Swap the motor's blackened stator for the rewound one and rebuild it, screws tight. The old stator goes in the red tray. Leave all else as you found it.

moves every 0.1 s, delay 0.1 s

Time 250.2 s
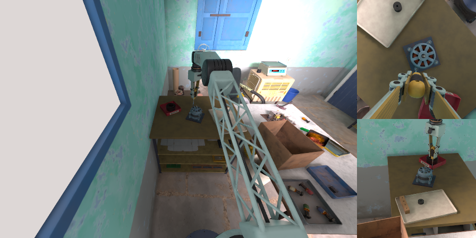C541 R540654515500600500418500443029e546556398

R500502500500541500500
R500502500500542500500
R500502500500542500500
R500502500500541500500
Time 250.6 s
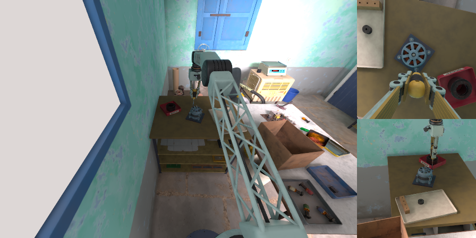C541 R540654515500600500400500502029e546557398

R500502500500541500500
R500502500500541500500
R500502500500541500500
R500502500500541500500
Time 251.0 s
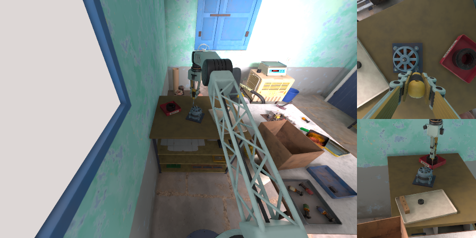C541 R540654515500600500420500559029e546556398

R500502500500541500500
R500502501500541500500
R500502501500541500500
R500502500500541500500
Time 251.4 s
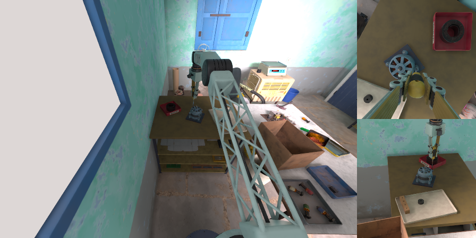C541 R540654515500600500469500595029e546556398

R500502500500542500500
R500502500500541500500
R500502500500541500500
R500502501500541500500
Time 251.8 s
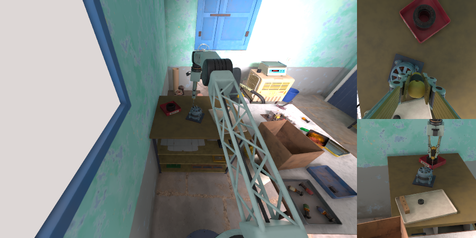C541 R540654515500600500530500595029e546556398

R500502501500541500500
R500502500500541500500
R500502500500541500500
R500502500500538500500
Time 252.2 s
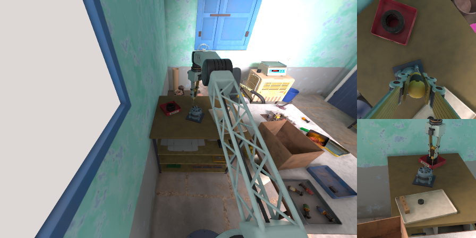C541 R540654516500600500580500560029e546556398

R500502500500526500500
R500501500500512500500
R500498500500500500500
R500496500500489500500
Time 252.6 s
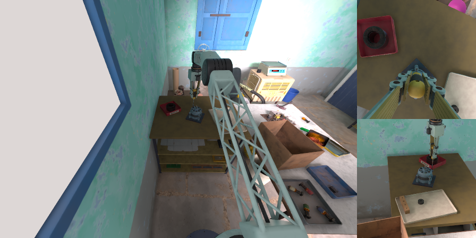C541 R540654515500600500597500525029e546556398

R500495500500475500500
R500496500500464500500
R500498500500460500500
R500499500500459500500
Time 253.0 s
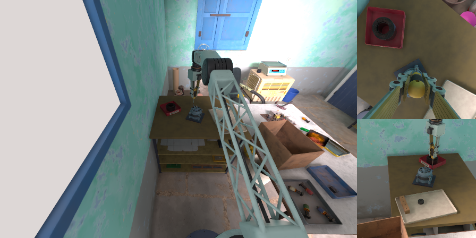C541 R540653515500600501583500555030e546555398

R500500500500459500500
R500500500500460500500
R500499500500460500500
R500500500500459500500
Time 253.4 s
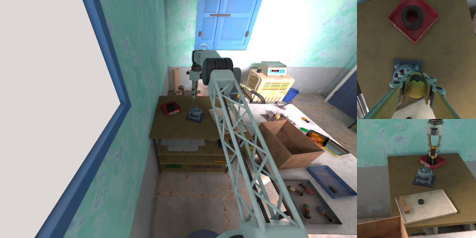C541 R540653515500600501537500593030e546555398

R500500499499459500500
R500500499500460500500
R500500500500460500500
R500500500500459500500
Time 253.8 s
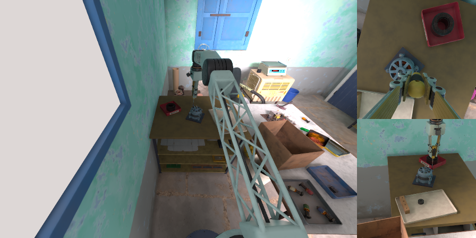C541 R540653515499600500477500597030e547555398

R500501500500459500500
R500500499500459500500
R500499499500459500500
R500500500500459499500
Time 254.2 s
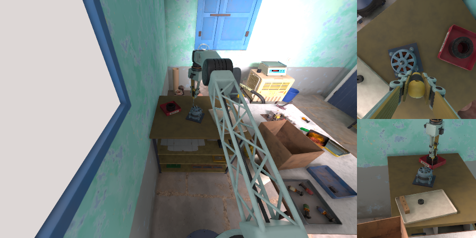C541 R540653515499600500425500566030e547555398

R501501500500460499500
R501500500500460500500
R500500500500459500500
R500500500500459500500
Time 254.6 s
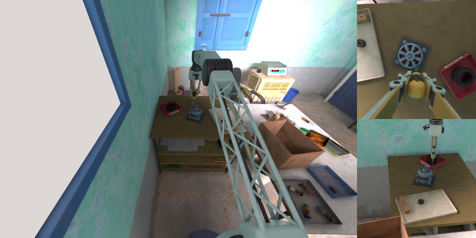C541 R540653515500600500401500511030e546556398

R500499500500459500500
R500500500500460500500
R500500500500459500500
R500500500500459500500
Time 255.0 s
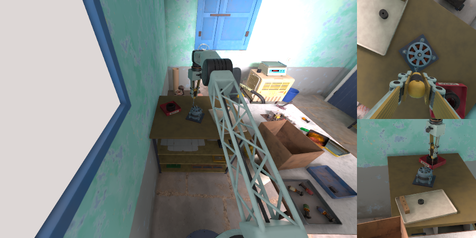C541 R540653515500600500412500452030e546556398

R501500501500459500500
R501500500500460500500
R500500500500460500500
R500500500500459500500
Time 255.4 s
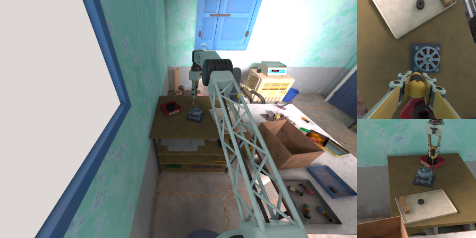C541 R540653515500600500456500410030e547556398

R500500501500459500500
R500502501500464500500
R500504500500473500500
R500505500500484500500
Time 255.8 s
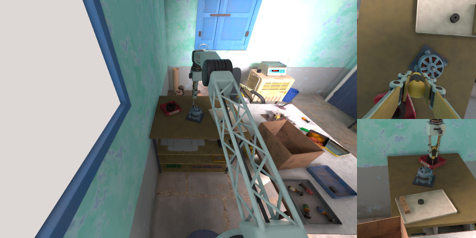C541 R540654515500600500513500401030e547557398

R500502500500493500500
hold
hold
R500502500500518500500
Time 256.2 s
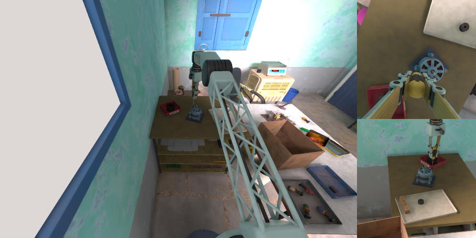C541 R540654515500600500529500404029e547557398

R500502500500535500500
R500502500500541500500
R500502499500541500500
R500502499500542500500
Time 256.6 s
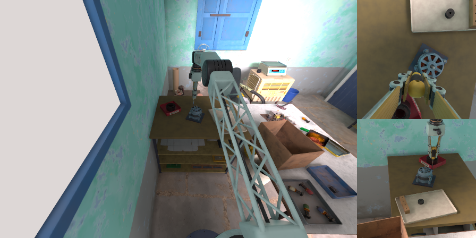C541 R540654515500600500490500401029e547557398

R500502500500542500500
R500502500500541500500
R500502500500541500500
R499502499500542500500
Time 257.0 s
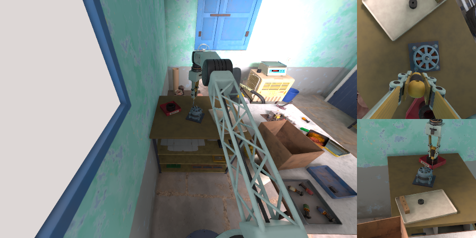C541 R540654515500600500434500424029e547556398

R499502500499541500500
R499502500499541500500
R500502500500541500500
R500502499500541500500
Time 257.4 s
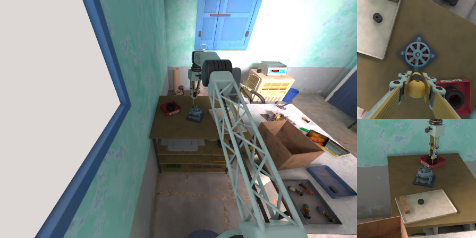C541 R540654515500600499403500476029e546557398

R500502500500541500500
R500502500500541500500
R500502500500541500500
R500502500500541500500
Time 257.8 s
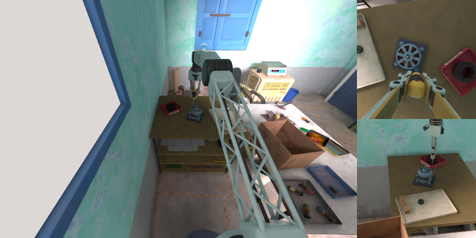C541 R540654515500600500407500536029e546556398

R500502501500541500500
R500502500500540500500
R500502500500540500500
R500502500500541500500
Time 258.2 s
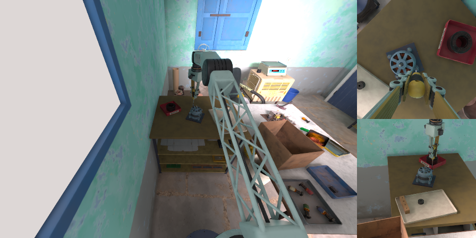C541 R540655515500600500444500583029e546556398

R500502500500541500500
R500502501500541500500
R500502501500540500500
R500502501500540500500
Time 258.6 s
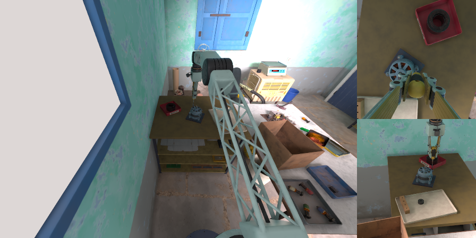C541 R540655515500600500502500600029e546555398

R500502500500541500500
R500502500500541500500
R500502500500541500500
R500502500500541500500
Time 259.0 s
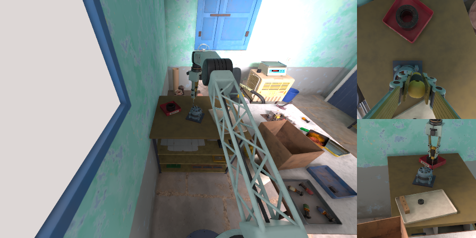C541 R540655515500600501559500581029e546555398

R500502500500541500500
R500502500500536500500
R500502501500525500500
R500501501500512500500
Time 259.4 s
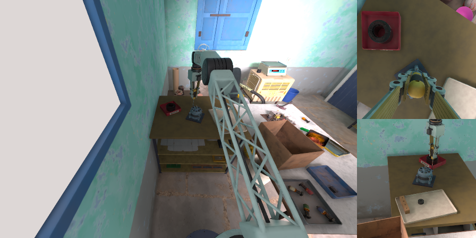C541 R540655515500600501594500535029e546555398

R500498500500501500500
R500496500500490500500
R500495500500475500500
R500496500500463500500
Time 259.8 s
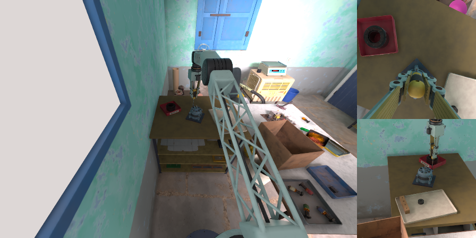C541 R540654515500600501595500531029e546555398

R500498500500459500500
R500499500500460500500
R500500500499460500500
R500500499499459500500
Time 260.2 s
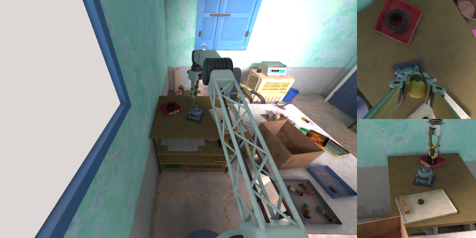C541 R540653515500600501563499578029e546555398

R500501499500459500500
R500500499500460500500
R500499500500459500500
R500500500500459500500
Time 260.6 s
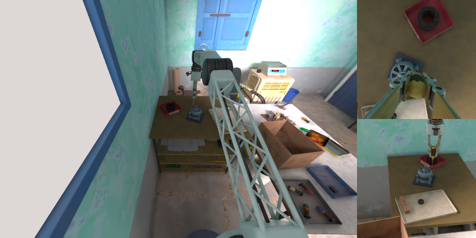C541 R540653515500600500507500600029e546555398

R500500500500460500500
R500500500500459500500
R500501500500459500500
R500500499500459500500
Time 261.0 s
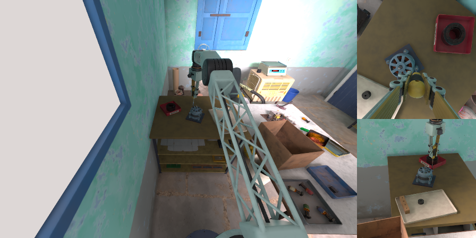C541 R540653515500600500448500586029e546556398

R500500500500460500500
R500500500500459500500
R501500500500459500500
R501500499500459500500
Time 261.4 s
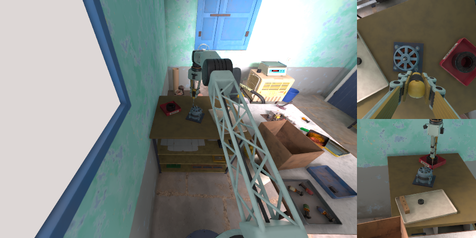C541 R540653515500600500408500540029e547556398

R500500500500460500500
R500500500500459499500
R500500500500459499500
R500499500500459500500
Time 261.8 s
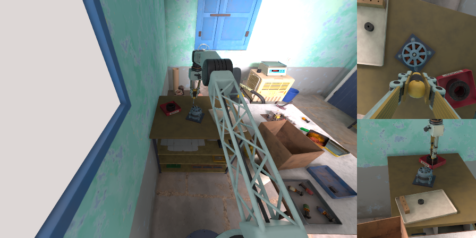C541 R540653515500600500402500480029e546556398

R500500500500460500500
R501500500500460500500
R500500500500459500500
R500500501500459500500
